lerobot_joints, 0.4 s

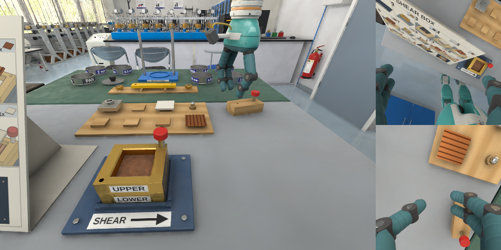R joints 84 70 -81 92 95 -77 42, 496 -307 117, 0 0 -100, 100 -5 0, 35, tips 0 -27 145, 12 26 147, -12 26 146. L joints 113 56 -67 70 -74 114 -46, 504 206 426, 0 0 -100, 0 -100 0, 126, tips 0 75 145, 12 -74 147, -12 -74 147. Torso joints 483. Base. Head -25 33. Camera 189 -38 259, 76 -35 -54, -42 -91 0
{"right_j1.pos": 83.9, "right_j2.pos": 69.6, "right_j3.pos": -80.7, "right_j4.pos": 91.5, "right_j5.pos": 94.8, "right_j6.pos": -77.4, "right_j7.pos": 42.5, "right_grip.pos": 28, "right_thumb_x.pos": 0.0, "right_thumb_y.pos": -26.8, "right_thumb_z.pos": 145.4, "right_index_x.pos": 11.5, "right_index_y.pos": 25.5, "right_index_z.pos": 146.9, "right_middle_x.pos": -11.5, "right_middle_y.pos": 25.6, "right_middle_z.pos": 146.2, "left_j1.pos": 113.4, "left_j2.pos": 56.1, "left_j3.pos": -66.9, "left_j4.pos": 70.4, "left_j5.pos": -74.0, "left_j6.pos": 113.6, "left_j7.pos": -45.8, "left_grip.pos": 100, "left_thumb_x.pos": 0.0, "left_thumb_y.pos": 75.1, "left_thumb_z.pos": 145.4, "left_index_x.pos": 11.5, "left_index_y.pos": -74.0, "left_index_z.pos": 146.6, "left_middle_x.pos": -11.5, "left_middle_y.pos": -74.0, "left_middle_z.pos": 146.6, "t1.pos": 482.8, "forward.pos": 0.0, "left.pos": 0.0, "turn_left.pos": 0.0, "pan.pos": -24.9, "tilt.pos": 32.9}

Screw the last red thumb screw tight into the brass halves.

{"right_j1.pos": 80.6, "right_j2.pos": 70.4, "right_j3.pos": -79.3, "right_j4.pos": 75.4, "right_j5.pos": 96.9, "right_j6.pos": -77.8, "right_j7.pos": -10.4, "right_grip.pos": 28, "right_thumb_x.pos": 0.0, "right_thumb_y.pos": -26.6, "right_thumb_z.pos": 145.5, "right_index_x.pos": 11.5, "right_index_y.pos": 25.6, "right_index_z.pos": 146.9, "right_middle_x.pos": -11.5, "right_middle_y.pos": 25.3, "right_middle_z.pos": 146.1, "left_j1.pos": 113.5, "left_j2.pos": 56.2, "left_j3.pos": -66.8, "left_j4.pos": 70.5, "left_j5.pos": -74.0, "left_j6.pos": 113.7, "left_j7.pos": -45.6, "left_grip.pos": 100, "left_thumb_x.pos": 0.0, "left_thumb_y.pos": 75.1, "left_thumb_z.pos": 145.4, "left_index_x.pos": 11.5, "left_index_y.pos": -74.0, "left_index_z.pos": 146.6, "left_middle_x.pos": -11.5, "left_middle_y.pos": -74.0, "left_middle_z.pos": 146.6, "t1.pos": 482.1, "forward.pos": 0.0, "left.pos": 0.0, "turn_left.pos": 0.0, "pan.pos": -24.9, "tilt.pos": 32.9}
